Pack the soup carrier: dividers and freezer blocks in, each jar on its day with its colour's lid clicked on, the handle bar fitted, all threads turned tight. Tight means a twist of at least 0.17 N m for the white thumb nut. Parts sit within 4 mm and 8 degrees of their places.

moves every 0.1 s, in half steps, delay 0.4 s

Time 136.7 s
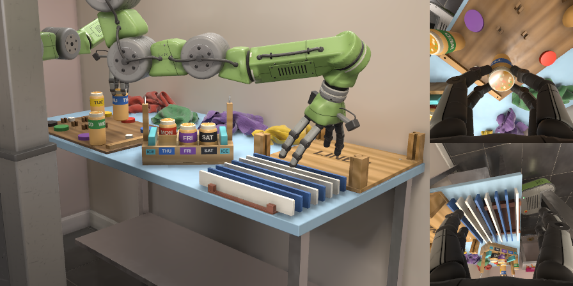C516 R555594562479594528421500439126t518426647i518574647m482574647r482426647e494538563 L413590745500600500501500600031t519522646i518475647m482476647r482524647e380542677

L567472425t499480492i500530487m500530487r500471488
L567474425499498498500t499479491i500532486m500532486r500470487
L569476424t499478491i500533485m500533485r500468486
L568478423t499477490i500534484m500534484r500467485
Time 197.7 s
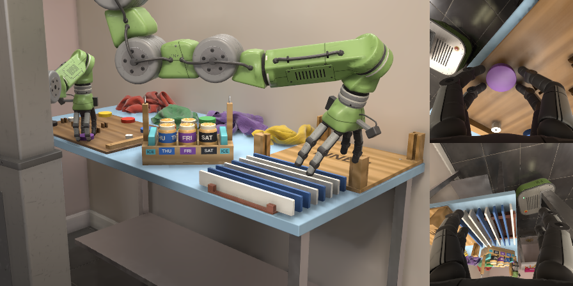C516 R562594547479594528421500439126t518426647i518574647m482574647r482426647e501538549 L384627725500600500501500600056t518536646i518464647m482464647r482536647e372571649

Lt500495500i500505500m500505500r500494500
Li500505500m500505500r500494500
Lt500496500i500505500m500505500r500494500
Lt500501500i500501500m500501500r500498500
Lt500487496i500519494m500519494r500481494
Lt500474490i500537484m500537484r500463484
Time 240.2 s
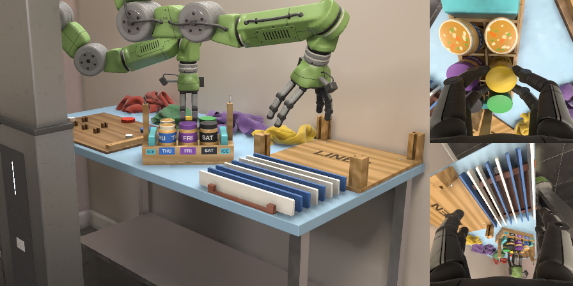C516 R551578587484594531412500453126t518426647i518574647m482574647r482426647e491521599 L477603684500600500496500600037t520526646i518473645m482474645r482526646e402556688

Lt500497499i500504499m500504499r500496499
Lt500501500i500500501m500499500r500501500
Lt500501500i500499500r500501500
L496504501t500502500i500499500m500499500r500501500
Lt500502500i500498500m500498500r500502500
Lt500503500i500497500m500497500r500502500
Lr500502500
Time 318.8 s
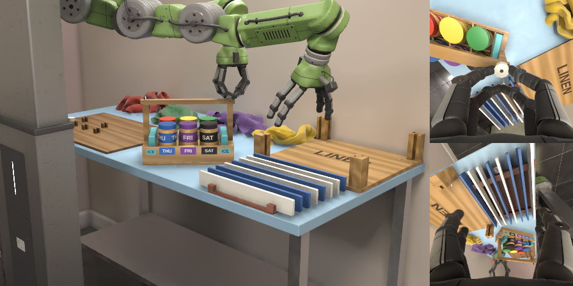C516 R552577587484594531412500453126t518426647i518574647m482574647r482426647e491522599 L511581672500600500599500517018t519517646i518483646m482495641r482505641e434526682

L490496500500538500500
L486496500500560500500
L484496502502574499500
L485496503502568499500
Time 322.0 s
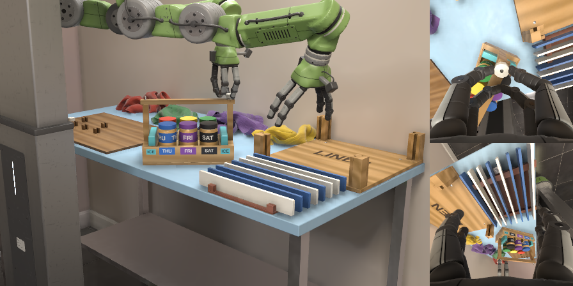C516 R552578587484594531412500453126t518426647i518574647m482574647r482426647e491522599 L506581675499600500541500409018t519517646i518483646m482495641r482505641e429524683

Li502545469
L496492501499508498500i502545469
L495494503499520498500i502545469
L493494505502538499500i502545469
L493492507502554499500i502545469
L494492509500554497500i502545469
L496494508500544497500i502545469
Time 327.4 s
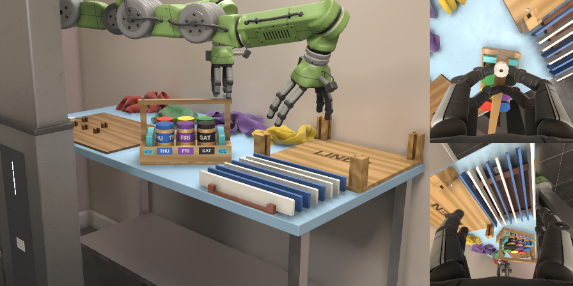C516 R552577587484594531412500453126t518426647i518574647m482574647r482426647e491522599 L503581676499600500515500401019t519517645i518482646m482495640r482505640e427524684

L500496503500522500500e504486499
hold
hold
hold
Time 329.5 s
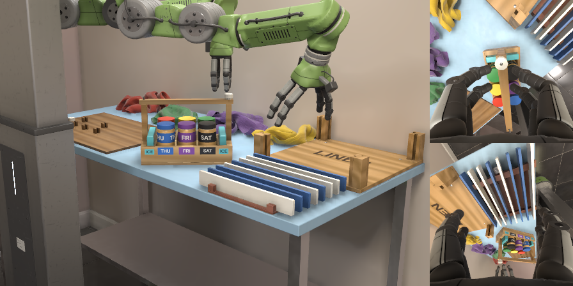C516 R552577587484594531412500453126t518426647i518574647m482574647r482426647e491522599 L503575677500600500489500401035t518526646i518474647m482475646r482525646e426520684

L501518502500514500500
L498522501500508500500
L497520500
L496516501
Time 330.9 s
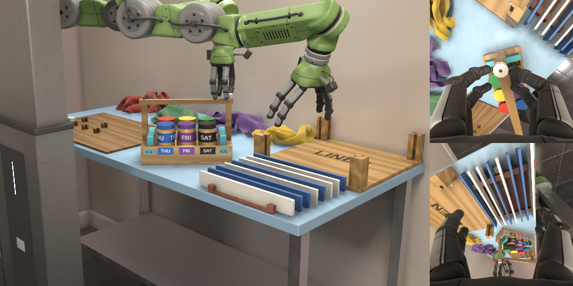C516 R552577587484594531412500453126t518426647i518574647m482574647r482426647e491522599 L504581677500600500476500403036t518526646i518474647m482474647r482526647e427522684

Lt500477488i500536480m500532481r500468481
L494498499500502500500t500470483i500544471m500538474r500462474
L496496501500514500500m500528481r500472481
L497496502500528500500t500469483i500545471m500530480r500471481
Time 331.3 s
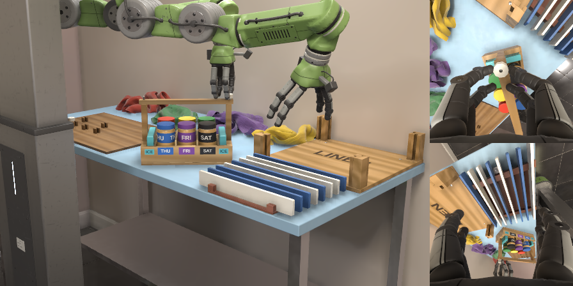C516 R552577587484594531412500453126t518426647i518574647m482574647r482426647e491522599 L504581677500600500476500403023t518519646i518480647m482484646r482516646e427521684

L498496504500534500500
L498496504500532500500t500470484
L497496502499520498500r500470480
hold
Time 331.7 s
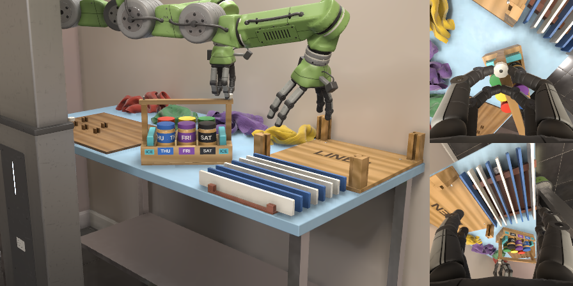C516 R552577587484594531412500453126t518426647i518574647m482574647r482426647e491522599 L505581678500600500469500405018t518516644i518482645m482495640r482505640e427521684

L497496500500502500500
hold
hold
Lt499477489i500536481m500523486r500477486
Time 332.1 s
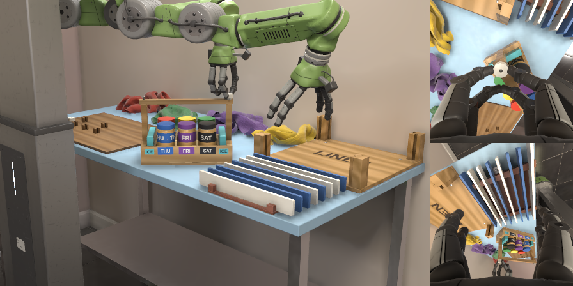C516 R552577587484594531412500453126t518426647i518574647m482574647r482426647e491522599 L505581678500600500453500412018t519516645i518482646m482495641r482505641e427520685

Lt500492497i500514496m500509496r500491496
Lt500501500i500500501m500500501r500500501
Lt500501500i500499500m500499500r500501500
Lt500502499i500499499m500499499r500501499
Lt500502500i500499499m500499499r500501499
Lt500506500i500495499m500492501r500508501
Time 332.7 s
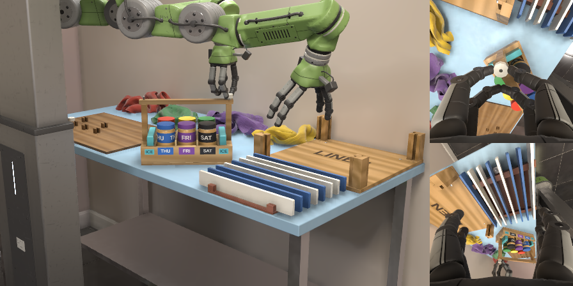C516 R552577587484594531412500453126t518426647i518574647m482574647r482426647e491522599 L505581678500600500453500412019t520516645i518481646m482495642r482505642e427520685

Lt499507501i500493500m500486503r500514503
Lt499505501m500485504r500515504
Lt499503501i500498500m500488503r500512503
Lm500493502r500507502
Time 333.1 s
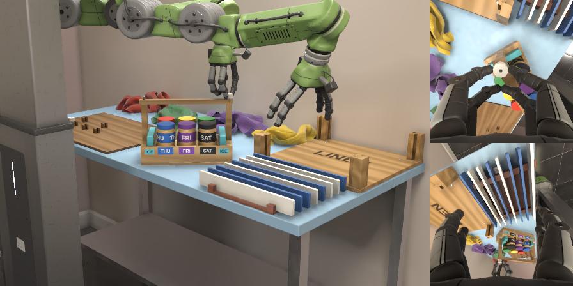C516 R552577587484594531412500453126t518426647i518574647m482574647r482426647e491522599 L505581678500600500452500412026t520520645i518478646m482491642r482509642e427520685

Lm500496501r500504501
Li500501501
hold
Lm500499500
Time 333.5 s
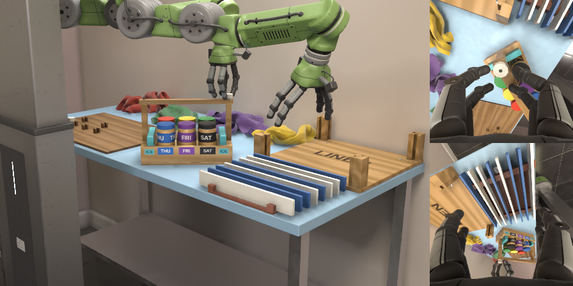C516 R552577587484594531412500453126t518426647i518574647m482574647r482426647e491522599 L505581678500600500452500412037t519526646i518473646m482476646r482524646e427520685

L497498500500496500500
L496498498500480500500
L494496495500458500500
L493496490500434500500
L494496485499414498500
L496498483499404498500r500501500
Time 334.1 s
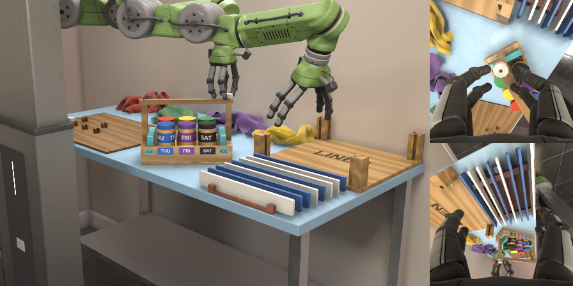C516 R552577587484594531412500453126t518426647i518574647m482574647r482426647e491522599 L505581678500600500455500411036t519526646i518474647m482474646r482525646e427520685

L500500486500402500500
L502498486500404500500
L505498487500404500500
L507498490500402500500
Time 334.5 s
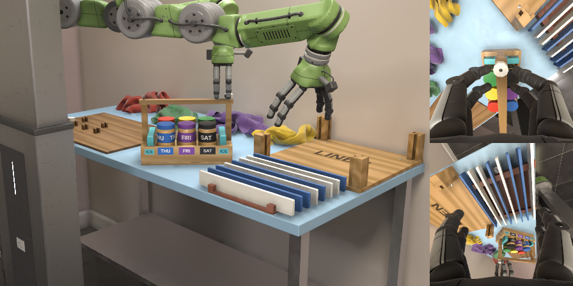C516 R552577587484594531412500453126t518426647i518574647m482574647r482426647e491522599 L504581675500600500516500401036t519526646i518474647m482474646r482526646e427523684

L509498491500406500500
L507498493500424500500
L505498497500444500500
L500498500500470500500
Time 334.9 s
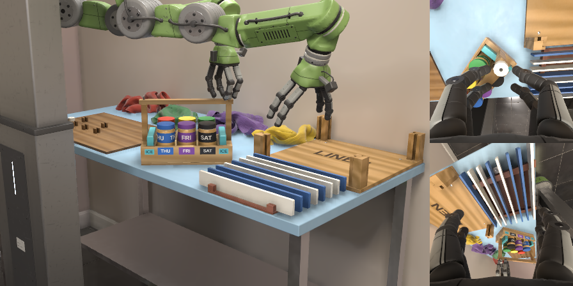C516 R552577587484594531412500453126t518426647i518574647m482574647r482426647e491522599 L506581673500600500578500437036t519526646i518474647m482474646r482526646e429525682

hold
hold
hold
hold
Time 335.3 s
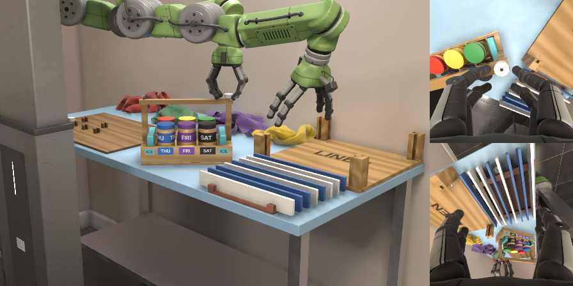C516 R552577587484594531412500453126t518426647i518574647m482574647r482426647e491522599 L508581672500600500597500474036t519526646i518474647m482474646r482526646e431526682

L497500500
L497502500500498497500t500498500i500504499m500503500r500498500
Lt500493500i500509499m500508500r500492500
Lt500489500i500512499m500512500r500489500
Lt500495500i500504500m500504500r500495500
Lt500494498i500512496m500511496r500489496
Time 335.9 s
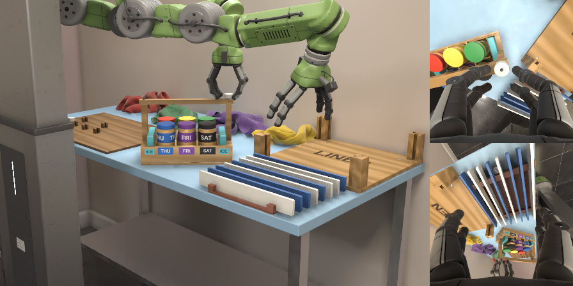C516 R552577587484594531412500453126t518426647i518574647m482574647r482426647e491522599 L508581672500600500597500475036t519526646i518474647m482474646r482526646e431526682

Lt500482491i500529485m500526486r500475487
Lt500471483i500543473m500539474r500461475
Lt500470483i500543472m500532478
L497496500500504500500t500468482i500545471m500529481r500470481
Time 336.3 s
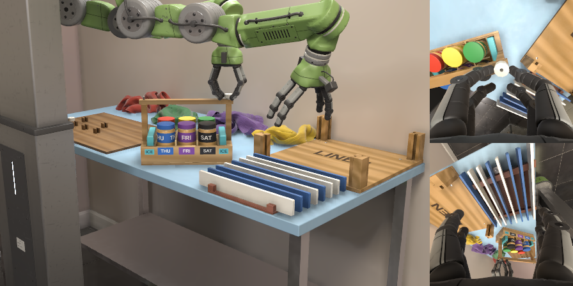C516 R552577587484594531412500453126t518426647i518574647m482574647r482426647e491522599 L508581672501600500597499476023t519519647i518480647m482483647r482518646e431526682

L493496500500520500500t500469483r500471481
L491496501500538500500
L490496503500548500500m500529480
L490496503500548500500
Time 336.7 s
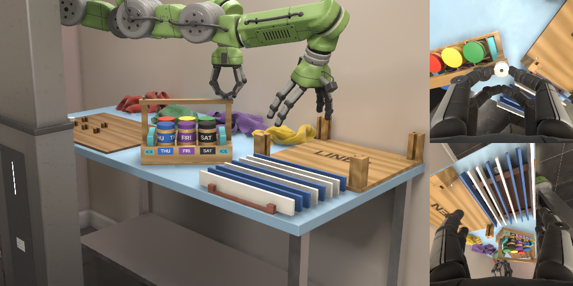C516 R552577587484594531412500453126t518426647i518574647m482574647r482426647e491522599 L508581672501600500597499476019t518517645i518482645m482496640r482505640e431526682

L492496503502530499500
hold
hold
hold
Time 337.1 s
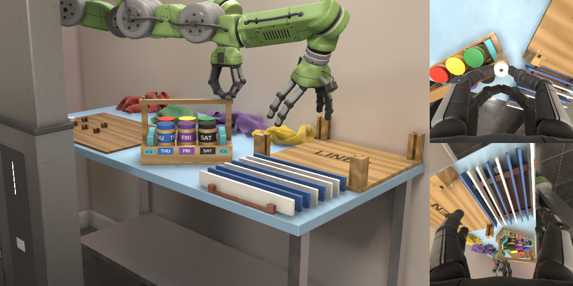C516 R552577587484594531412500453126t518426647i518574647m482574647r482426647e491522599 L507581672500600500586500450018t519516645i518483645m482496641r482505641e430526682

L497498500500502500500
Lt499483493i500525489m500516491r500484491
Lt500501500i500501500m500501500r500499500
Li500499500m500499500r500501500
Lt500501500i500499500m500499500r500501500
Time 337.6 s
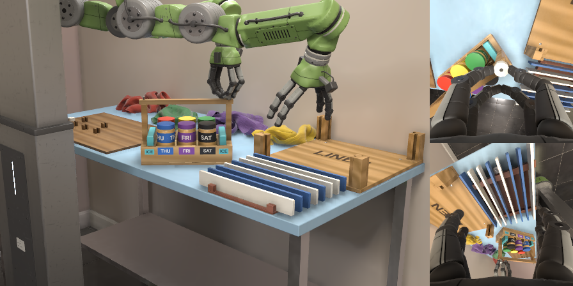C516 R552577587484594531412500453126t518426647i518574647m482574647r482426647e491522599 L506581672500600500582500443018t520517645i518483645m482496641r482505641e429526682

Lt500501500i500499500m500499500r500501500
L496498501t500502500i500499500m500498500r500502500
Lt499508500i500494500m500488502r500511502
Lt499508501i500493500m500485504r500514504
Lt499505501i500495500m500485504r500514504
Li500498500m500490503r500510503
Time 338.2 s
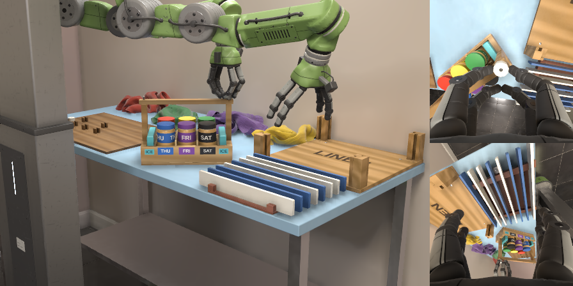C516 R552577587484594531412500453126t518426647i518574647m482574647r482426647e491522599 L506581672500600500582500442023t520519646i518480646m482493642r482508642e429526682

hold
hold
L497484500m500498500r500502500
L496468501
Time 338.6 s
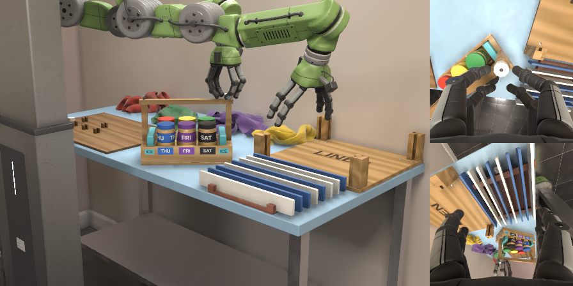C516 R552577587484594531412500453126t518426647i518574647m482574647r482426647e491522599 L506581672500600500582500442037t519527646i518473646m482478646r482521646e429526682

L491460504500498500500
L484464512500494500500m500499500r500501500
L469474525500486500500
L453488541500478500500
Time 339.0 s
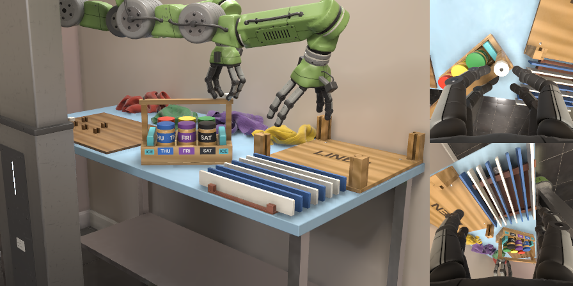C516 R552577587484594531412500453126t518426647i518574647m482574647r482426647e491522599 L506579672500600500582500442037t519526647i518473646m482475646r482525646e429525682

L434506556500472500500
L423516567500466500500
L415522570500462503500
L413526571500460503500
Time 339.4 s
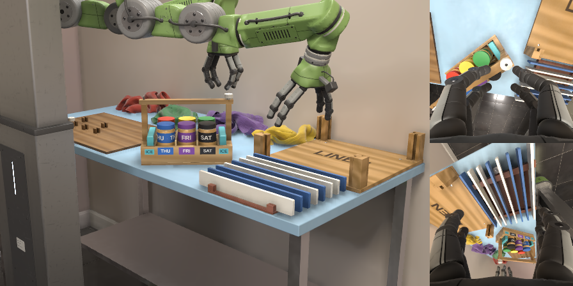C516 R552577587484594531412500453126t518426647i518574647m482574647r482426647e491522599 L502573676501600500586499449037t519526647i518473646m482474646r482526646e424525684

L415528570501460502500
L415530570501460502500
L415532570501460502500
L415532570501462502500
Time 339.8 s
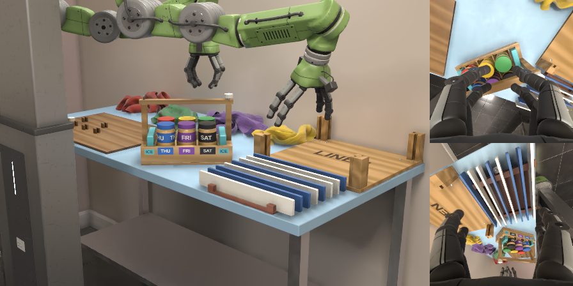C516 R551577587484594531412500453126t518426647i518574647m482574647r482426647e491522599 L486576690501600500596499472037t519526647i518473646m482474646r482526646e408534690

L413532571501462502500
L413532571500460503500e437514501
L413534571500460503500
L415532570501460502500
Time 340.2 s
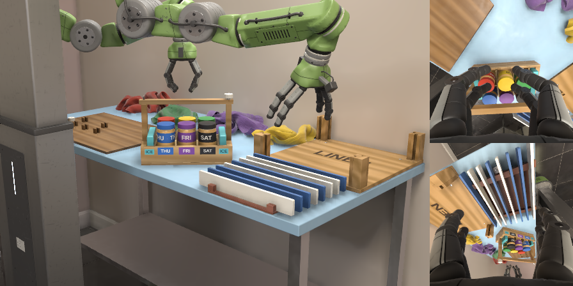C516 R551577587484594531412500453126t518426647i518574647m482574647r482426647e491522599 L468582706501600500600499502037t519526647i518473646m482474646r482526646e391540693

L414532569501460502500
L414532569501462502500
L411532568501462502500
L411532568501460502500
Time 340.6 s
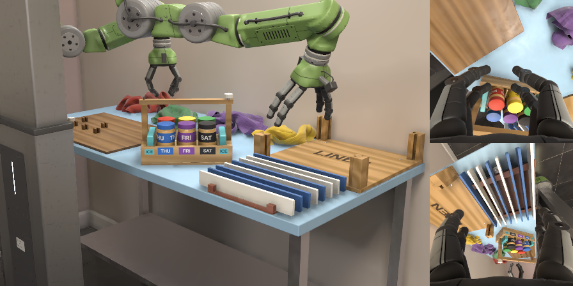C516 R551577587484594531412500453126t518426647i518574647m482574647r482426647e491522599 L450589721501600499595500530037t519526647i518473646m482474646r482526646e378544693

L411532568501460502500
L411530568503462500500
L411530568503460500500
L410530566501460502500
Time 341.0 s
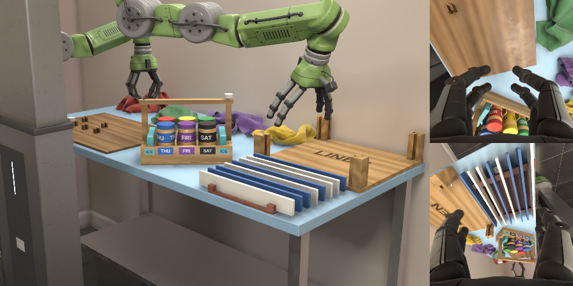C516 R551577587484594531412500453126t518426647i518574647m482574647r482426647e491522599 L432596736501600499582500557037t519526647i518473646m482474646r482526646e370547689

L410530566501462502500
L410530566501462502500
L410528566501460502500
L409528565501460502500
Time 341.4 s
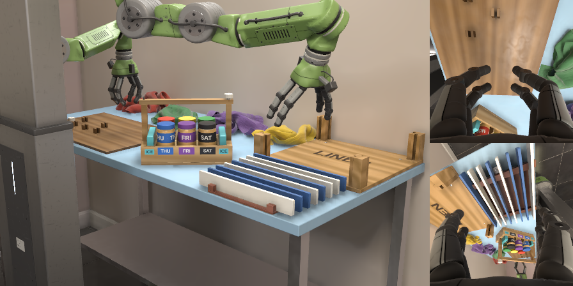C516 R551577587484594531412500453126t518426647i518574647m482574647r482426647e491522599 L413602750501600500562500578037t519526647i518473646m482474646r482526646e369549687

L409530565501460502500
L409530565501460502500
L409528565501462502500
L409528565501462502500
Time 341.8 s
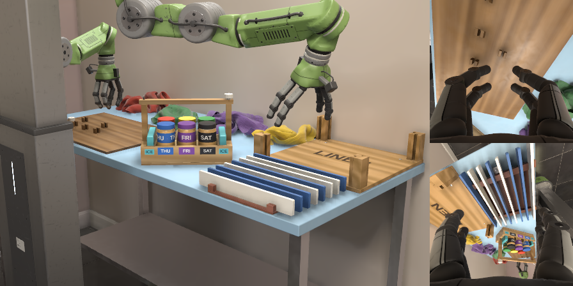C516 R551577587484594531412500453126t518426647i518574647m482574647r482426647e491522599 L394608764501600499537500593037t519526647i518473646m482474646r482526646e371551692

L415526560501464502500
L424522552501468502500
L442518539501476502500
L461512528501482502500
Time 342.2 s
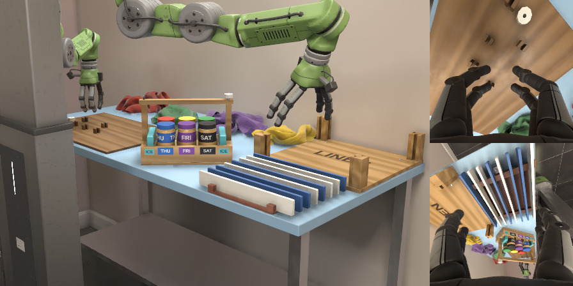C516 R552577587484594531412500453126t518426647i518574647m482574647r482426647e491522599 L378614776501600499512500599037t519526647i518473646m482474646r482526646e371552700

L479504515
hold
hold
hold
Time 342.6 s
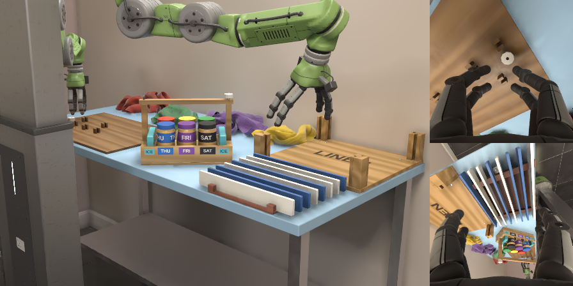C516 R551577587484594531412500453126t518426647i518574647m482574647r482426647e491522599 L361619788501600499488501599037t519526647i518473646m482474646r482526646e368552712

hold
hold
L498502501
hold
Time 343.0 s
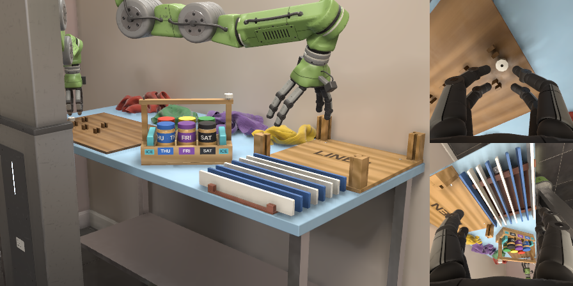C516 R551577587484594531412500453126t518426647i518574647m482574647r482426647e491522599 L360619789500600500485500599037t519526647i518473646m482474646r482526646e368552713

L499500498
hold
hold
L499514498500506500500
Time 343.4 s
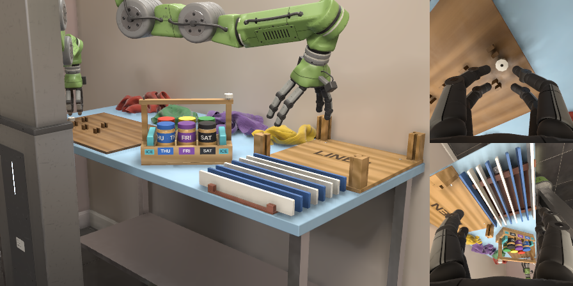C516 R551577587484594531412500453126t518426647i518574647m482574647r482426647e491522599 L360620789500600500485500599037t519526647i518473646m482474646r482526646e368552713

L499528498500512500500
L497532500500510500500
L497528500
L497518500
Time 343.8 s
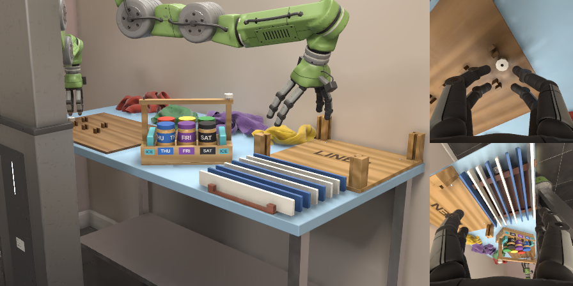C516 R551577587484594531412500453126t518426647i518574647m482574647r482426647e491522599 L360621789500600500487500599037t519526647i518473646m482474646r482526646e368552713

hold
hold
Lt500497500i500502500m500502500r500498500
Lt500495500i500504500m500504500r500495500
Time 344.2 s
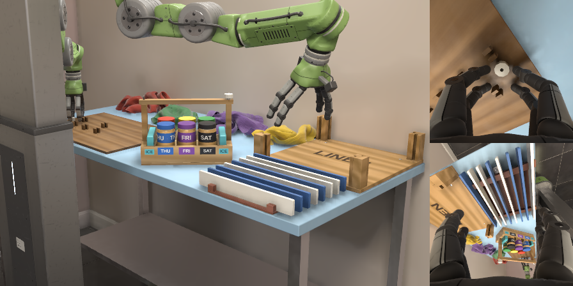C516 R551577587484594531412500453126t518426647i518574647m482574647r482426647e491522599 L360626789500600499491501600037t519526647i518473646m482474646r482526646e368553713

Lt500495500i500504500m500504500
Lt500495500i500504500m500504500r500495500
Lt500496500i500504500m500504500r500495500
Li500504500m500504500
Lt500498499r500497499
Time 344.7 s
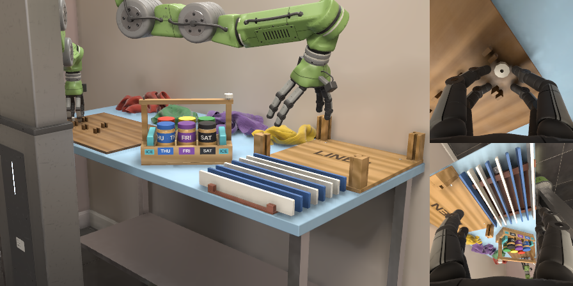C516 R551577587484594531412500453126t518426647i518574647m482574647r482426647e491522599 L360626789500600500491500600031t519523647i518476646m482476646r482524646e368553713

Lt500494498i500509498m500508498r500492498
Lt500489496i500514495m500513495r500486495
Lt500489496i500516494m500514495r500486495
Lt500488496i500516494r500490496
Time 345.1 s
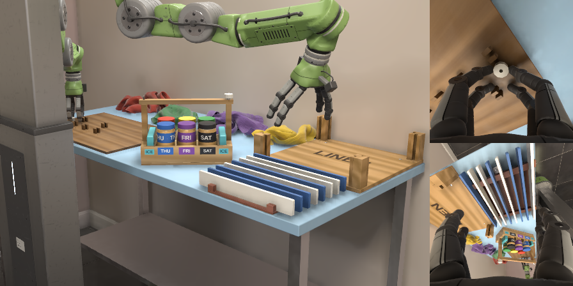C516 R551577587484594531412500453126t518426647i518574647m482574647r482426647e491522599 L360626789500600500491500600024t519519647i518479646m482480646r482519646e368553713

Lt500491497i500513495m500500501r500498499
Lt500493498i500510497m500498501r500503502
Lt500495499i500507498m500496502r500505503
Lt500496499i500505499m500495502r500507503
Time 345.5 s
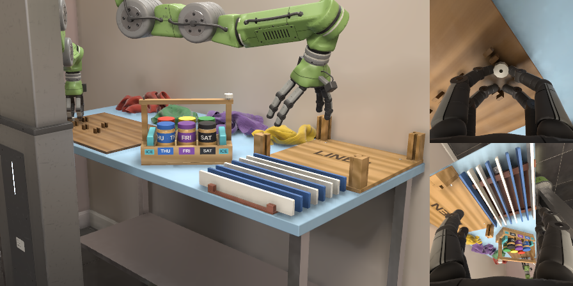C516 R551577587484594531412500453126t518426647i518574647m482574647r482426647e491522599 L360626789500600500491500600020t519517646i518481646m482491643r482506642e368553713

L499496498t500497499i500503499m500494502r500507502
L499484498i500503499m500495501r500506501
L500470497t500498499i500502499m500496501r500504501
L510460490500496500500m500497501r500503501
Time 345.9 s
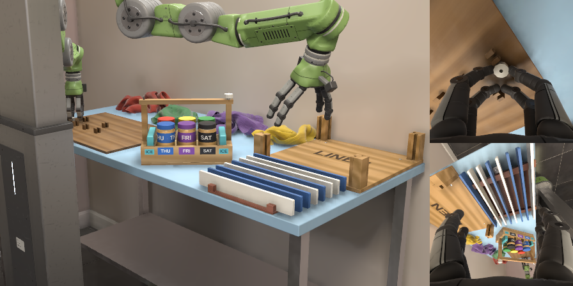C516 R551577587484594531412500453126t518426647i518574647m482574647r482426647e491522599 L360626789500600500491500600021t519518646i518481646m482490644r482508643e368553713

L526458481500490500500i500503499m500499500
L548460468500482500500t500495499i500507498m500503499r500497499
L568462457500474500500t500494498i500510497m500506498r500494498
L579466449499470498500t500493498i500511497m500506498r500493498
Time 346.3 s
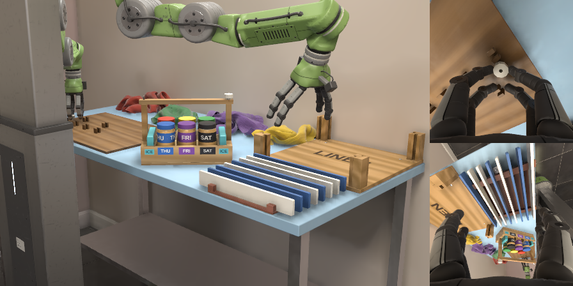C516 R551577587484594531412500453126t518426647i518574647m482574647r482426647e491522599 L360623789500600500491500600022t519518647i518480647m482484645r482515645e368553712

L584470445499468498500t500495498i500509497m500503499r500497499
L586474441499468498500t500496498i500506498m500499500r500501500
L586476441499468498500t500497499i500504499m500496501r500504501
L586478441499466498500t500497499i500503499m500495501r500505501
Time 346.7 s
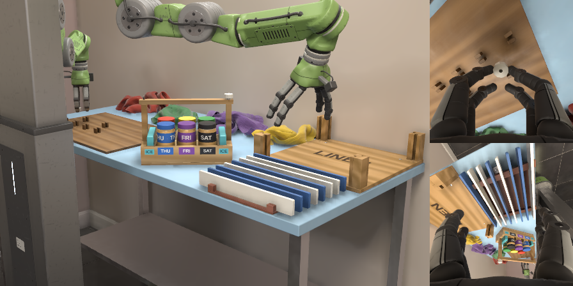C516 R551577587484594531412500453126t518426647i518574647m482574647r482426647e491522599 L372613781499600501476499597021t519517646i518480646m482487645r482513645e371553702

L584478443499466498500m500496501
L584478443498466497500t500496499i500505498m500500501r500501500
L585478440498466497500t500494498i500509497m500504499r500495499
L583478437499466498500t500492497i500512496m500508497r500492497
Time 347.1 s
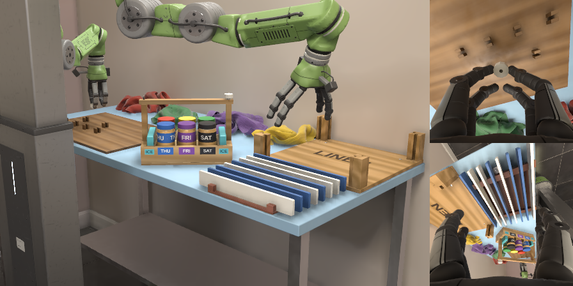C516 R551577587484594531412500453126t518426647i518574647m482574647r482426647e491522599 L391607768499600501453499588021t519518646i518480646m482486645r482513645e372553693

L580476433499466498500i500511497m500506498r500494498e499494496
L576474431498466497500t500494499i500509498m500502500r500498500e502492499
L571470427498464497500t500495499i500507499m500497502r500503502
L566468424499464498500t500497499i500505499m500495502r500505502
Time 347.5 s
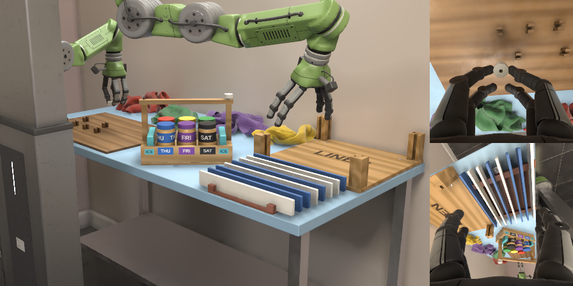C516 R552577587484594531412500453126t518426647i518574647m482574647r482426647e491522599 L410602755499600501432499574021t519517646i518480646m482486645r482513645e371554690

L560464418499464498500t500497499i500504499m500495502r500505502
L550460415498464497500t500498499m500496501r500504501
L542458411496464498500i500503499m500497501r500503501e499474498
L533456408497462500500m500497500r500503500e496462498
